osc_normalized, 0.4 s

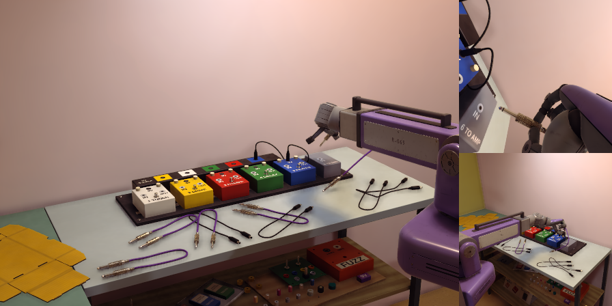R 637 -381 167, -8 -68 -73, 82 -46 34, 0, tips 19 37 104, 20 58 104, 7 32 70, -8 29 64, -17 31 56. Base. Camera -338 1301 797, 61 -72 -34, -77 -64 -2

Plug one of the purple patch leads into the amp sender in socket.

[0.081, -0.029, 0.042, -0.194, 0.180, 0.207, 1.00, 0.000, 0.000, 0.000, 0.000, 0.000, 0.000, 0.000, 0.000, 0.000, 0.000, 0.000, 0.000, 0.000, 0.000, 0.000, 0.000, 0.000, 0.000]
